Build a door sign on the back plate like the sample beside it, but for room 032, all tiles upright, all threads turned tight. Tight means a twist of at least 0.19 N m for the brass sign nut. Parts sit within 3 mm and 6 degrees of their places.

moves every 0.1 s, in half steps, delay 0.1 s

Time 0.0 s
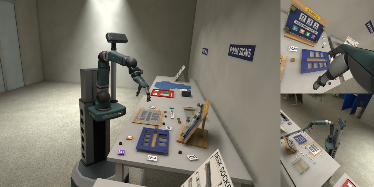C516 R513584540501600500564500423096t515488623i521606624m504606625e433531627

hold
R500498500
R500492500e500492500
R500482500e500482500
R500472500e500470500
R500464500e500462500
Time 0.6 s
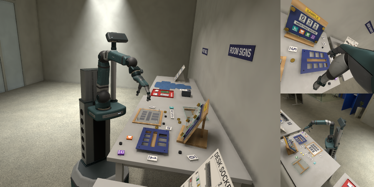C516 R513581540501600500564500423096t515488623i521606624m504606625e433528627

R500456500e500456500
R500450500e500456500
R500446500e500456500
R498450500e500456500
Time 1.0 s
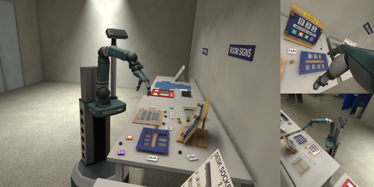C516 R513572540501600500564500423096t515488623i521606624m504606625e433519627

R500452500e500456500
R500454500e500456500
R500458500e500456500
R500458500e500456500
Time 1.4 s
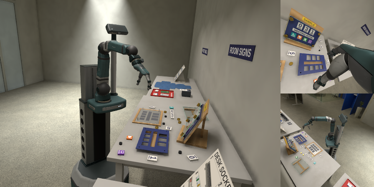C516 R513562540501600500564500423096t515488623i521606624m504606625e433510627

R500456500e500456500
R500456500e500456500
R500456500e500456500
R500456500e500456500
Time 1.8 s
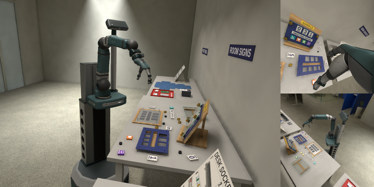C516 R513553540501600500564500423096t515488623i521606624m504606625e433501627

R500458500e500456500
R500456500e500456500
R500458498e500456500
R500456498e500456500
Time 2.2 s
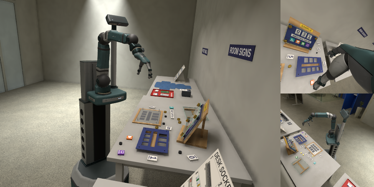C516 R513544540501600500564500423096t515488623i521606624m504606625e433492627

R500458500e500456500
R500456500e500456500
R500456500e500456500
R500456500e500456500
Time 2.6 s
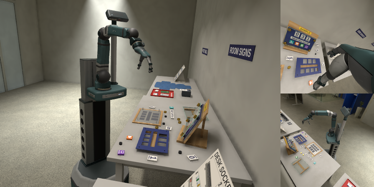C516 R513535540501600500564500423096t515488623i521606624m504606625e434483627

R498458500e500456500
R498456500e500456500
R500454500e500456500
R500456500e500456500
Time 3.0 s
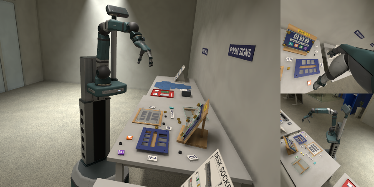C516 R513526540500600500564500423096t515488623i521606624m504606625e433474627

R500458500e500456500
R500458500e500456500
R500462500e500456500
R500468500e500458500
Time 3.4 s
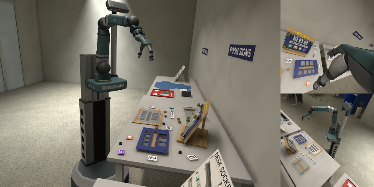C516 R513517540501600500564500423096t515488623i521606624m504606625e433465627

R500478500e500470500
Re500484500
hold
R500498500
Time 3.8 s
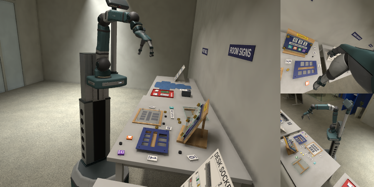C516 R513514540500600500564500423096t515488623i521606624m504606625e433460627

hold
hold
hold
B500500497
B501500487
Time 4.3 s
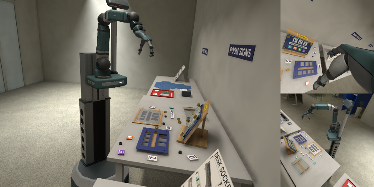C516 R513513540501600500564500423096t515488623i521606624m504606625e433460627

B502500473
R498500498 B503500458
B504500445
R498498498 B504500434
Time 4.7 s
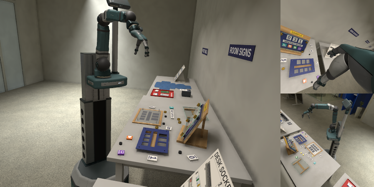C516 R502513530500600500556500417096t515488623i521606624m504606625e432460625

B505500427
R498500500 B505500422
B505500421
R498500500 B505500421
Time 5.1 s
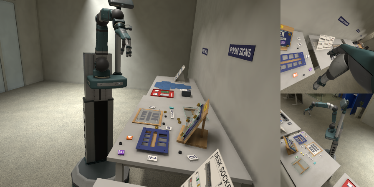C516 R477513514500600500536500407096t515488623i521606624m504606625e429460621

B505500426
B505500433
B504500443
B503500455
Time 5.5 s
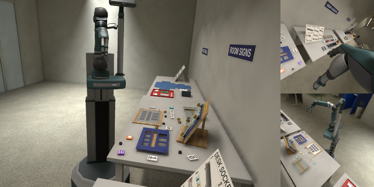C516 R452513503501600500518500402096t515488623i521606624m504606625e426460618

R502500500 B502500469
B501500483
R502500500 B504500494
B512500498
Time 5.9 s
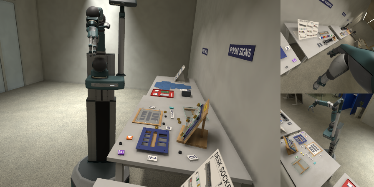C516 R444513501501600500512500401096t515488623i521606624m504606625e425460617

B525500497
B537500493
B548500490
B557499488
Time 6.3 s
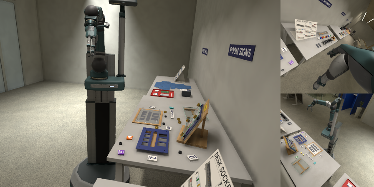C516 R443513488501600500510500401096t515488623i521606624m504606625e426460604

B563499487
R500500498 B568499487
B568499488
B568499488
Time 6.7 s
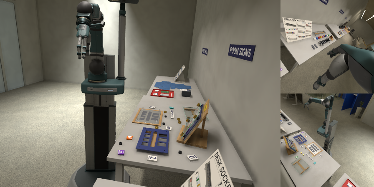C516 R441513460501600500507500400096t515488623i521606624m504606625e428460577

B565499489
B559499490
B551499491
B541500493
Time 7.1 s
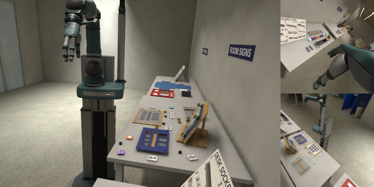C516 R437514435501600500503500400096t515488623i521606624m504606625e428460553

B529500496
B517500497
hold
hold
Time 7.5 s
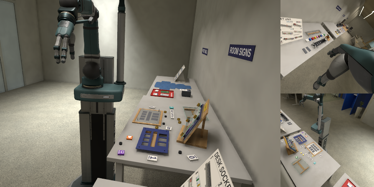C516 R436514426501600500502500400096t515488623i521606624m504606625e428460544

hold
hold
hold
hold
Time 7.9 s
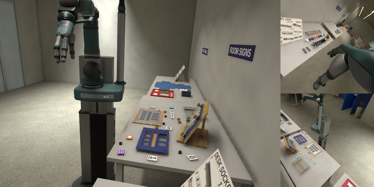C516 R436513427501600500502500400096t515488623i521606624m504606625e428460544

hold
hold
Ri499500500m500495500
Ri497500500m500471496
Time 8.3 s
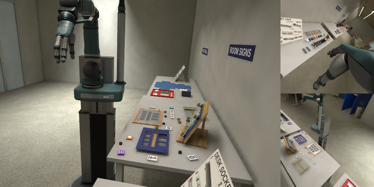C516 R436513427501600500503500400096t515488623i521606624m504605625e428460544

Ri495500500m501447477
Ri495500500m502448460
Rm502469456
Rm501489471
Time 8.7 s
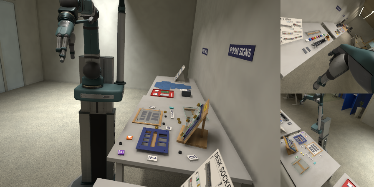C516 R436513427501600500503500400072t515488623i516605624m506546587e428460544

hold
hold
hold
hold
R524520503500494500500t500504501i500492501
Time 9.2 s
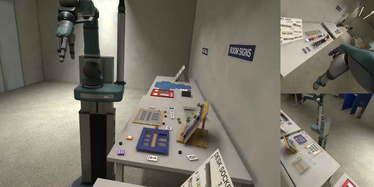C516 R436513427501600500503500400071t515488623i515605624m506543574e428460544

R550544504500486502500
R574562506500480502500t500506501i500495501
R586572510500476502500t500506501i500496501
R593576516500474502500t500503500i500500501
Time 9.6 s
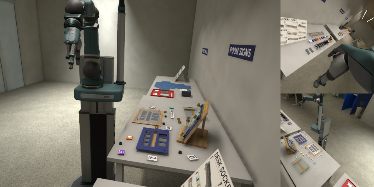C516 R447523428499600500513500401062t515493624i515598625m506543574e429461543

R594576520500474502500
R594576522498474502500i500501500
R593576526498476502500
R592576530500476502500
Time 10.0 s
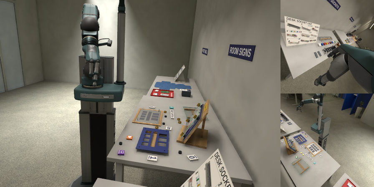C516 R465538432497600499531500405060t515495624i515598626m506543574e431461540

R591576534500474502500
R589578537500474502500
R588578539498476502500
R587576543498476500500
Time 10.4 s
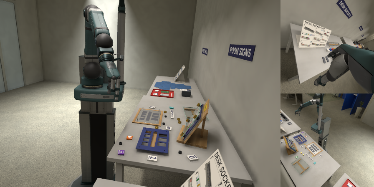C516 R482554438495600498547500412060t515495624i515597626m506543574e435462534

R587576547498474502500
R584576551500474502500
R582576552500476502500
R579576556498476500500
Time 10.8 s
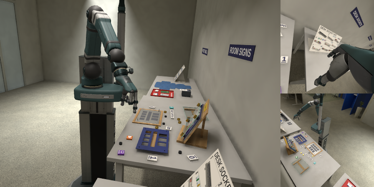C516 R498570447494600496562500422060t515495624i515598626m506543574e443464528

R576576559498476500500
R575576563498474502500
R573576565498474502500
R571576567498474502500
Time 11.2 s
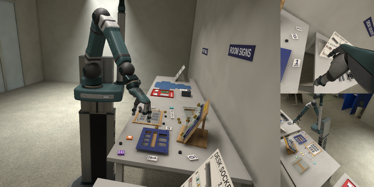C516 R513586459494600493575500434060t515495624i515598626m506543574e453469522

R566576568498476500500
R564576571498476500500
R561576575498476500500
R559576576498476502500
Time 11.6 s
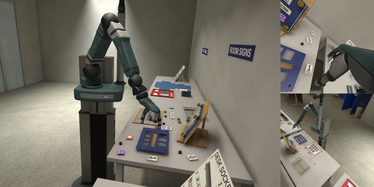C516 R526601472495599491585500448060t515495624i515598626m506543574e467476519

R556576580498474502500
R554576582498474500500
R551576583498476500500
R547574584498476500500
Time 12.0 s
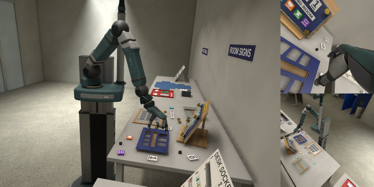C516 R537617487495599488593500464060t515495624i515598626m506543574e481486519

R541572583498476500500
R534564576498478500500
R527550562498484500500
R515530538500490500500
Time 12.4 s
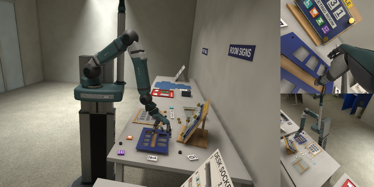C516 R545631502497599486598500480060t515495624i515598626m506543574e492496523

hold
R501500504
hold
hold
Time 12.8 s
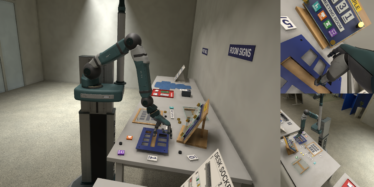C516 R546634506497599486598500482060t515495624i515598626m506543574e494497524

hold
R498510500
R498522500
R498530500
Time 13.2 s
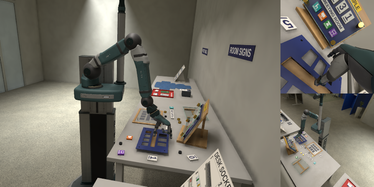C516 R546635506497599486598500482060t515495624i515598626m506543574e495499524

R498528500
R498516500
hold
hold
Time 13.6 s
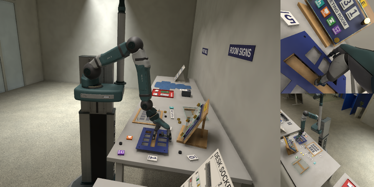C516 R546639506497599486598500482060t515495624i515598626m506543574e496502523

R500500500t500506500i500496500
hold
Rt500506500i500496500
Rt500505500i500497500
Ri500497500
Rt500502500i500501500
